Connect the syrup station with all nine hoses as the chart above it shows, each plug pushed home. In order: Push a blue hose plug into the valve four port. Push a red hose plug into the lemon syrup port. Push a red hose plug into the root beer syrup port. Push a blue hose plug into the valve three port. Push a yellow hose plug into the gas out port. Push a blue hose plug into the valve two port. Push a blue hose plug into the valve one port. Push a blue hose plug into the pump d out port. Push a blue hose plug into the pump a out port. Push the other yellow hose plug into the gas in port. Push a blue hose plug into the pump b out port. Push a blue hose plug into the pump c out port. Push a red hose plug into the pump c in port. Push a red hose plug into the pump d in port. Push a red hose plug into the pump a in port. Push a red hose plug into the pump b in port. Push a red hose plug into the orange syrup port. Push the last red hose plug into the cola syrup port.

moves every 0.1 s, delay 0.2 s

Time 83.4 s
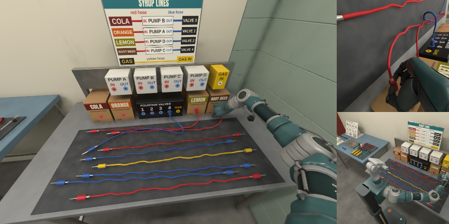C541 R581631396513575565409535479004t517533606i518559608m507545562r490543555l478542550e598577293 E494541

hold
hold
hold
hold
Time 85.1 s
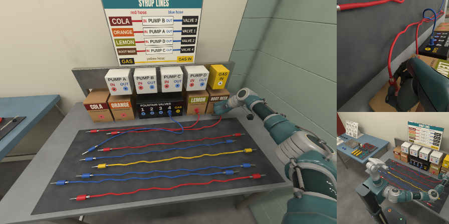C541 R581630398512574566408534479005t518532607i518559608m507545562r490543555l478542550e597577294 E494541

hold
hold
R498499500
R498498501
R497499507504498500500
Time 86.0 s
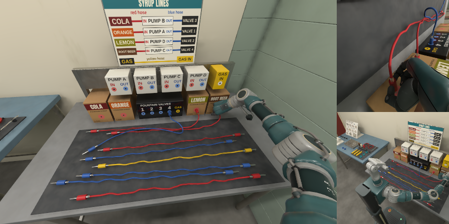C541 R580630403508569572409534478005t521532606i518559607m507545562r490543555l478542550e595579296 E494541

R497500511
hold
hold
R500500500
R502501495
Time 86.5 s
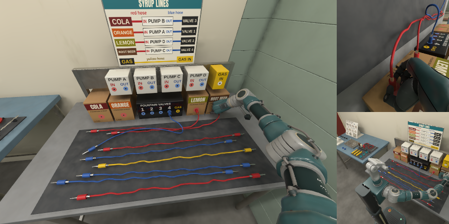C541 R580630405507567574409534478005t522532606i518559607m507545562r490543555l478542550e592579298 E494541

R502501495
hold
hold
R499499499 B500500500
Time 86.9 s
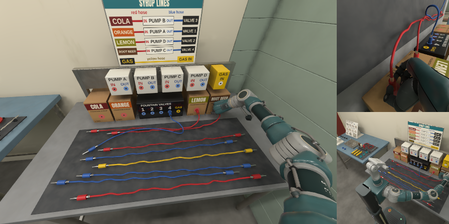C541 R581630403507567574408534478005t522532607i518558608m507545562r490543555l478542550e595579295 E494541

hold
hold
R499500499
Rt499521488i504481487
Rt499509495i502491495
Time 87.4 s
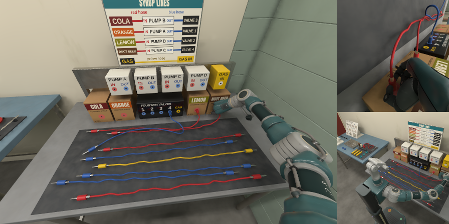C541 R581629403507567574408534478005t522532607i519559608m507545562r490543555l478542550e594579295 E494541

Rt500499500i500500501
Ri500501500
Rt500498500i499502500
Rt500497500i499502499
Rt499495500i499505500m500500501
Rt497491500i499509499m500499505r500499502l500499501
Rt496495500m500498507r500498506l501498505
Rt497499499i500504499m500498508r500498504l501497505
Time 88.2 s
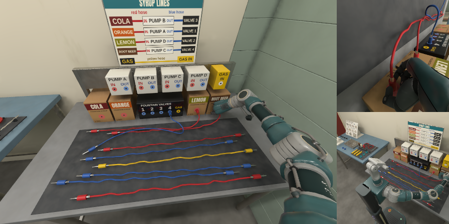C541 R581630403507567574408534478015t521525607i517565608m507544564r490543556l478542551e595579295 E494541

R499499498t498502499m500500506r500498507l501499506
R499495492t499502499m500501505
R499489483r500499505l500500503
R500482473r500500502
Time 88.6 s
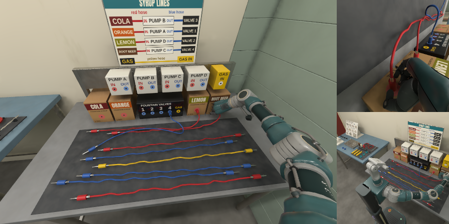C541 R580629402507567574409534478017t518524606i517569607m507543573r490540563l479539557e596579294 E494541

R500477464l500500501
R503474457501500500500r500500501l500500501
R506475453501501501500
R507478453501506502500
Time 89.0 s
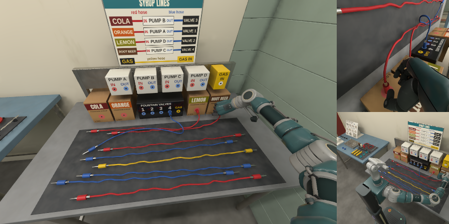C541 R581620389508566575409535479017t517525606i517569607m507544574r490540566l478539559e609576280 E494541

R505481457501511503500
R502487466501515503500
R500493476502517504500
R498498484503518504500
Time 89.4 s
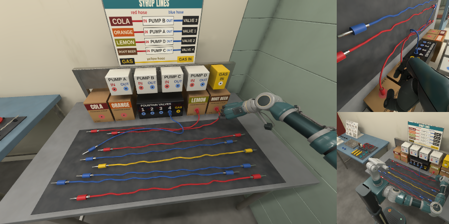C541 R584612373514565574406532490017t517525606i517569607m507544574r490540566l478539559e620567262 E494541

R497500488503519504500
R497500491502519504500
R496501492502519505500
R497501493503519504500
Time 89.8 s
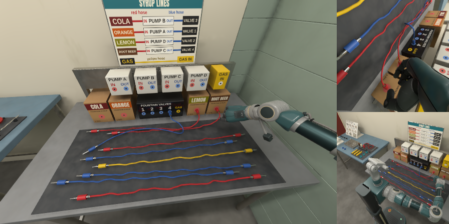C541 R584611367531564571405527517017t517525606i517569607m507544574r490540566l478539559e623563256 E494541

R496501493503518504500
R496501492503518504500
R497500492503519504500
R497500492503519504500
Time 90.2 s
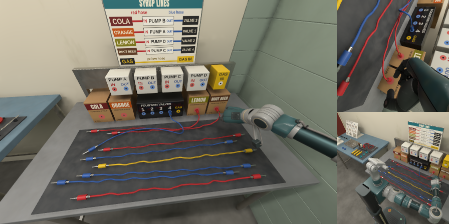C541 R584612363547563561413520545017t517525606i517569607m507544574r490540566l478539559e623563255 E494541

R497501492503519504500
R497501492503519504500e498503506
R497500491502519504500
R497499491502519504500
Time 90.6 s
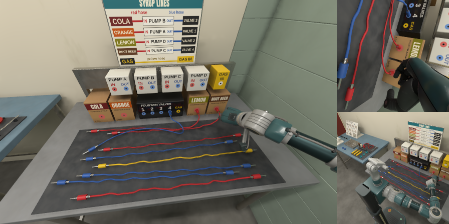C541 R583612360557564551426514566017t517525606i517569607m507544574r490540566l478539559e623565256 E494541

R497501490502519504500
R498501490503519503500
R498501489503519503500
R497502487502519504500
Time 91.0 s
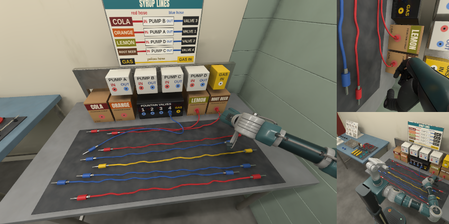C541 R583612356566566536446508584017t517525606i517569607m507544574r490540566l478539559e621569260 E494541

R497503486502519504500
R497509482502519503500
R497515477502518503500
R498521481502513502500
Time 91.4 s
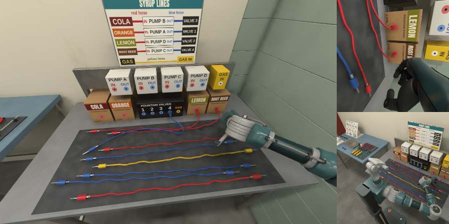C541 R582614349570569517474502597017t517525606i517569607m507544574r490540566l478539559e618574264 E494541

R498523490501506501500
R499517497500502500500
R499507499
R499501499
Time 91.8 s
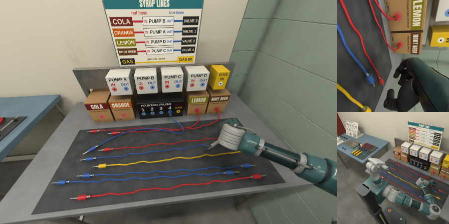C541 R582622344570571510486500599017t517525606i517569607m507544574r490540566l478539559e617578265 E494541

hold
R499502499
R502514503503500500500
R505530507507500501500
R506538506507500501500
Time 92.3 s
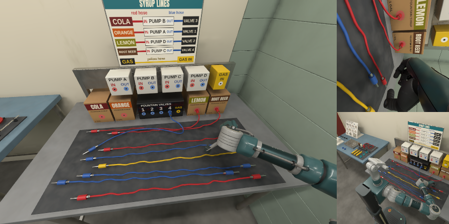C541 R582624344570571511486498599017t517525606i517569607m507544574r490540566l478539559e617579265 E494541

R503535503e498509499
R501522501e498505501
R500508500501500500500e499501501
hold
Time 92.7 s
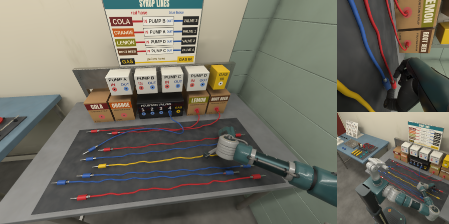C541 R584637346569570515487492599017t517525606i517569607m507544574r490540566l478539559e616582264 E494541

hold
R499501499
R499503499
hold
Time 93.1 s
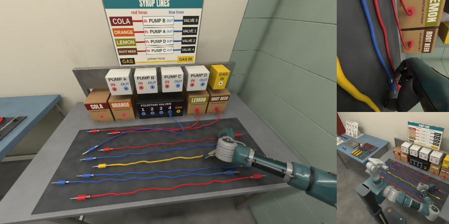C541 R584638346569571515487491599017t517525606i517569607m507544574r490540566l478539559e616582264 E494541

hold
hold
Rt500505500i500495500
hold
hold
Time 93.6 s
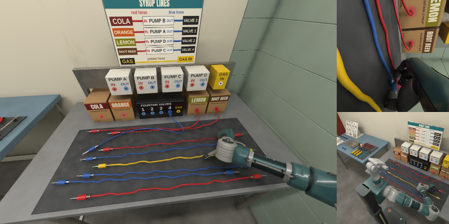C541 R584638346569571515487492599016t517525606i517568607m507544574r490540566l478539559e616583264 E494541

Ri500495500
Rt500501500
Rt500502500i500495500
Rt500503500i500495500
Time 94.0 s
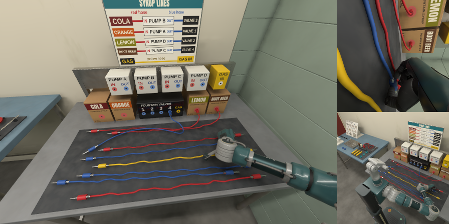C541 R584638346569571515487492599008t517530606i518562608m507544574r490540566l478539559e616583264 E494541

Rt500501500i500499500
Rt501508496i502492495m500500499r500500498l501500499
Rt502517491i503484490m500500497r500500497l501500497
Rt503523487i505479485
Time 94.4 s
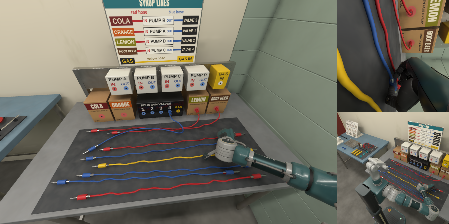C541 R584638346569571515487492599005t517532606i518560608m507544574r490540565l479539559e616583264 E494541

Rt503524486i504477484m500500497r500500497
R499495499m500500497r500500497l501500498
R499486499m500500497l501501498
R497473500500499499500m500500497r500500497l501501498
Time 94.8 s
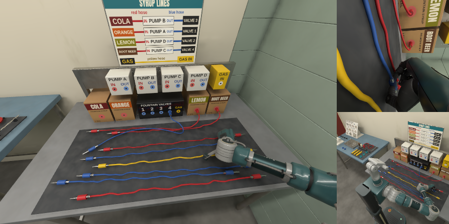C541 R584638346569571515487492599005t517532607i518560608m507544570r490540562l479539556e616582264 E494541

R492462501500497499500m500500497r500500497l500500498
R482460502499492498500
R469470504498486497500m500500497r500501497l500500498
R460481506497483497500
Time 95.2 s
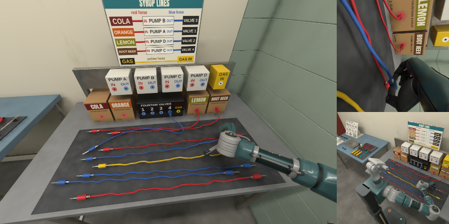C541 R581624347569570519481492598005t517532607i518560608m507544566r490540559l479540554e617578264 E494541

R457488507497481496500
R457491506497481496500m500501498r499501499l500501499
R457493505497481496500e491503516
R457494506497481497500
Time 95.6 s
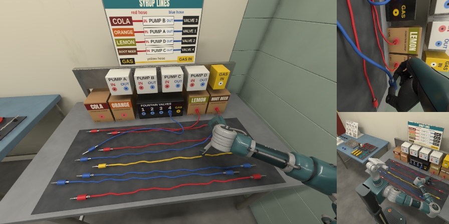C541 R561617351565567536453499588005t517532607i518560608m507544564r490541557l479541552e614581270 E494541

R458496506497481497500r500502499l500501499
R459498506497481496500
R459499505497481496500
R459499505497481496500
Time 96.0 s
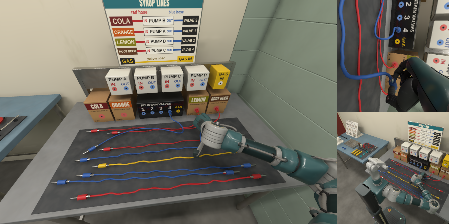C541 R544615354557566550430506571005t517532607i518560608m507545563r490543556l478542551e608583278 E494541

R459500505497481497500
R459500506497481497500
R459500506497481497500
R459499507497481496500e483496521
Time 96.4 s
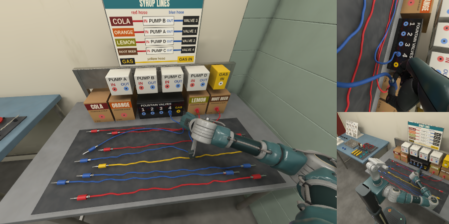C541 R528615357546566560416512552005t517532607i518560608m507545563r490543556l478542551e602585285 E494541

R459498508497481496500
R458498508497481497500
R458498508496481497500
R459497509497481497500
